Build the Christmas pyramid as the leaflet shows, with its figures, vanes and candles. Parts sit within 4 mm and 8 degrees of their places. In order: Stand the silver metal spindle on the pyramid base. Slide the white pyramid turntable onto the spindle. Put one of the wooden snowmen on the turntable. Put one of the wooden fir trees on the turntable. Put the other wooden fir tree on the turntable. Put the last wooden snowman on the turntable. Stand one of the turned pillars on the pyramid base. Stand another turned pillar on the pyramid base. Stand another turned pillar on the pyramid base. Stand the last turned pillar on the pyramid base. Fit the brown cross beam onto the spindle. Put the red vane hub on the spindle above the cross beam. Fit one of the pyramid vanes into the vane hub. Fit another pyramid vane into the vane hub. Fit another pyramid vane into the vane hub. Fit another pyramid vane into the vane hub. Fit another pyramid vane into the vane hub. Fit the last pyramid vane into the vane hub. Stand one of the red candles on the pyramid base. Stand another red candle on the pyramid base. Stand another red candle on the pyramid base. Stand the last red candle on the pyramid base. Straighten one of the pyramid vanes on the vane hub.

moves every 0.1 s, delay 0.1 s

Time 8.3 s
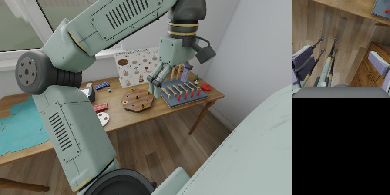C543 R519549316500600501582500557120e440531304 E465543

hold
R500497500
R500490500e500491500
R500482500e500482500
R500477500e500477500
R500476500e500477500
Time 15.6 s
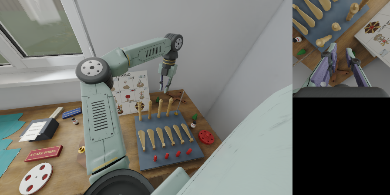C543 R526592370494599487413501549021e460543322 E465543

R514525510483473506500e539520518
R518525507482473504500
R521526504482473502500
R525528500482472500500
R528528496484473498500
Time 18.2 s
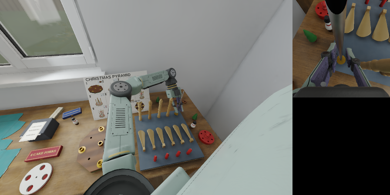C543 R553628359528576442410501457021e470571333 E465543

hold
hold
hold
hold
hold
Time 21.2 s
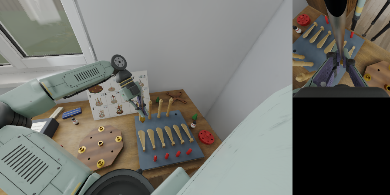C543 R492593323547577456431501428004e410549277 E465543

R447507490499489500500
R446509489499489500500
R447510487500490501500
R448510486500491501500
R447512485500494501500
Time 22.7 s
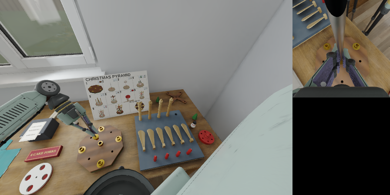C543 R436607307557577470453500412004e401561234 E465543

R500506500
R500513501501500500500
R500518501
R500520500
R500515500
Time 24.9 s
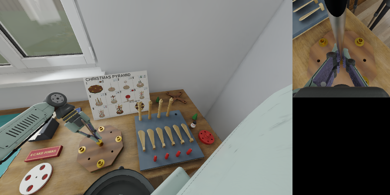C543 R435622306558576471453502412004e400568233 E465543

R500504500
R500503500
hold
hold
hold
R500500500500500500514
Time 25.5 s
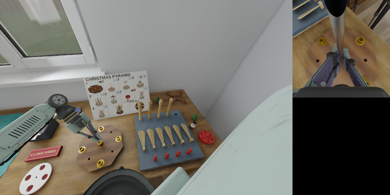C543 R435623306558576471453502412004e400569234 E465543

hold
hold
hold
hold
hold
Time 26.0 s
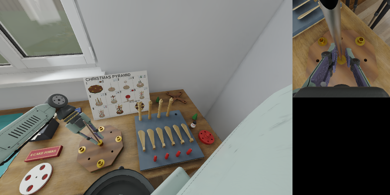C543 R435623306558576471453502412020e400569234 E465543

R497498502
R492494504
R487490507
R483487509
R479487507500499500500e502482506
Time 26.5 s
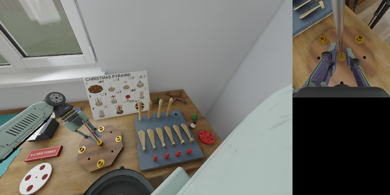C543 R432621308558576471453502412020e400568235 E465543

R474489503e503480503
R466491496500496500500e504480496
R458494487501492500500e505482486
R451496479501488500540
R451496476501486500540
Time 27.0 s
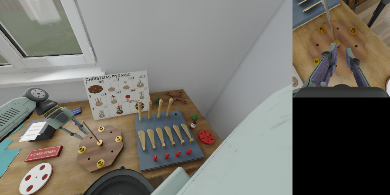C543 R416615307560577475459502409020e401559235 E465543

R452498476501485500540
R455500475501484500540
R458504475501484500540
R458507474501484500540
R459511473501484500540
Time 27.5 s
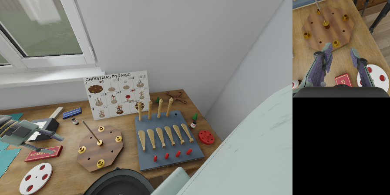C543 R391615294564576495487505401048e403561223 E465543

R461514471501484501540
R461517469500484501540
R463520470500486501540
R465522471501488501536
R470523473501490501500
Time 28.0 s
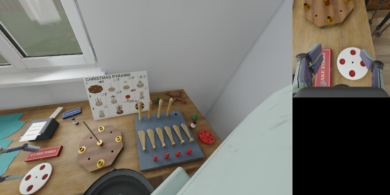C543 R369623278563576515516506402092e404567216 E465543

R480520479500494500500
R490515488
R497509495500499501500
R499504499
hold
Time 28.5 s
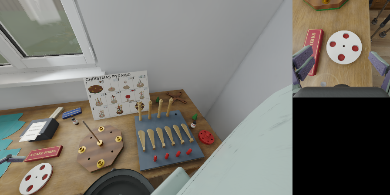C543 R360632268561576523527507404120e404574215 E465543

R500500501
hold
R501503500
R503508500
R506514500
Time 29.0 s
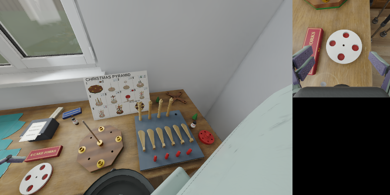C543 R360632268560577523527508404120e404574215 E465543

R508517501499500500500
R509519502
R511519502
R513517502
R515513503
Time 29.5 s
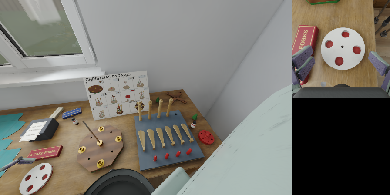C543 R364641269560577522527507404120e405577211 E465543

R515509504
R514504504
R511501503
R507500502
R504500501
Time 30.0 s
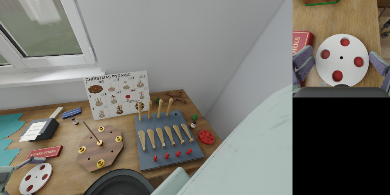C543 R372645271560577522527507404120e407578206 E465543

hold
hold
hold
R500500500500500499485
hold
hold
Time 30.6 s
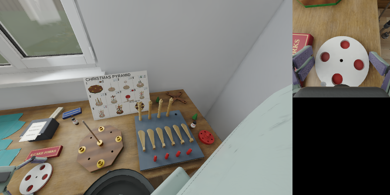C543 R373645271561576522527507404119e407578206 E465543

hold
hold
hold
hold
R500500500500500500490
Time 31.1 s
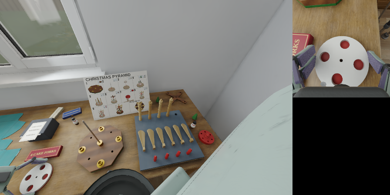C543 R373645271561576522527506404112e407578206 E465543

R500496500
R500489500
R504478503
R510467507
R516461514
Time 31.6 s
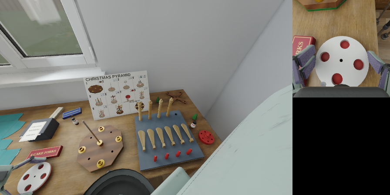C543 R374641271561576522527506404111e408576205 E465543

R520461522500499500500
R521461528500498500500
R521462531500496499500
R521463531501495499500
R522463530501494499500
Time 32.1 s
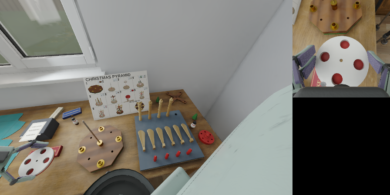C543 R383620283559577524530506405111e409564204 E465543

R525462527501493499500e507475499
R529462521501493499500
R532462516501493499500
R535464512501493499500e513486486
R537465508500494499500e513492483
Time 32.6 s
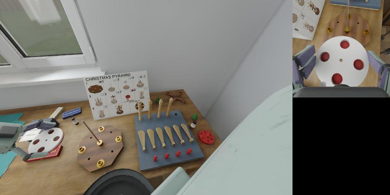C543 R398600297556576531541507409111e414550202 E465543

R539465504500495499500e512498482
R536467502501495499500e511501483
R531472500501496499500e511497487
R523478499e508495492
R515484500e503499496
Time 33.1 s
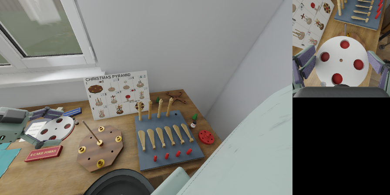C543 R417583299553576537550507414111e421547194 E465543

R507491500500500500500e499503499
hold
hold
R500500500
hold
R504500502
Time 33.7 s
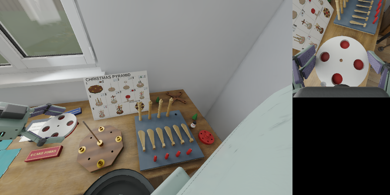C543 R421579299553576538551507414111e422548193 E465543

R510500506
R517499510
R524499514e498497505
R526500515500500499500e492507507
R524501514e491509507
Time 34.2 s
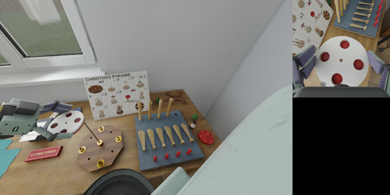C543 R428578303553576537551507414111e421546194 E465543

R517501510e495504504
R511502506e498500503
R505502503e499501501
R501501501e499501500
R500500500e500500500
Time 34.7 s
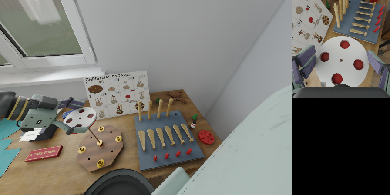C543 R437579308554576537551507414111e419548197 E465543

hold
hold
R500500500
R500502500499499501500
R500503500
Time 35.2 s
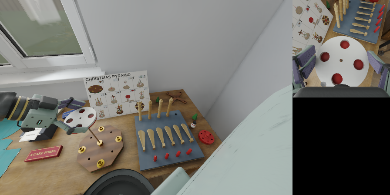C543 R437579308554576537551507414111e419548197 E465543

R500504500
R500504500
R500505500
R500505500
R500504500
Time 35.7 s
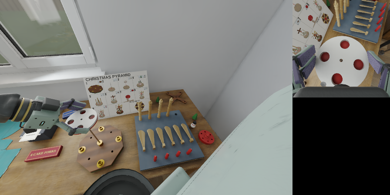C543 R437582308553576537551506414111e419548197 E465543

R500503500
hold
hold
hold
R500508500
R500517500
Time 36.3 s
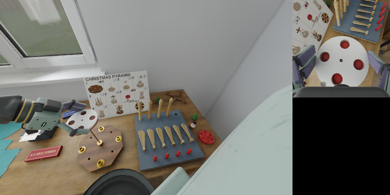C543 R437583308553576537551506414111e419548197 E465543

R500525500
R500531500
R500534500
R500534499
R500533499e496516499
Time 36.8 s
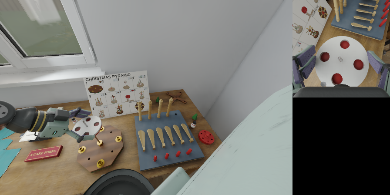C543 R437597308553576537551506414111e417554196 E465543

R500534500500500500500
R500533500
R499533500
R500533500
R500532500
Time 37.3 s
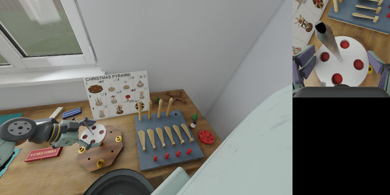C543 R437615308554576537551506414111e415562196 E465543

R500529499500501501500
R500525499
R500519500
R499515500
R500510500
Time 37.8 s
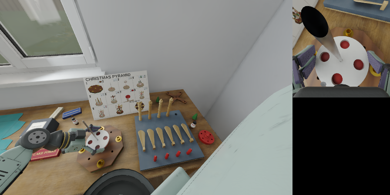C543 R437630308554576537550506414111e413568197 E465543

R500506500
hold
hold
hold
R500500500500500500510
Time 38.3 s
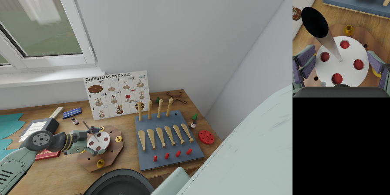C543 R437633308553576537550507414111e413569197 E465543

hold
hold
hold
R498497499
R495491497
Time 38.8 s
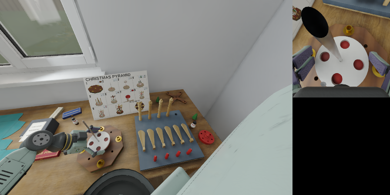C543 R437633308553576537550507414120e413569197 E465543

R491485495
R488481494
R481479499499503501500e498495504
R472479508498507503500
R466481516497510505500
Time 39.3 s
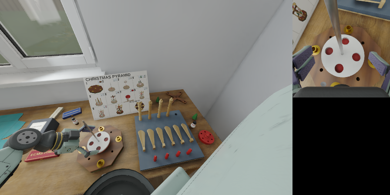C543 R431625306553577536549507413120e414567196 E465543

R464485520496513507500
R465488523495514509460
R465491524496515510460
R467493523496515510460
R468495522497515510460
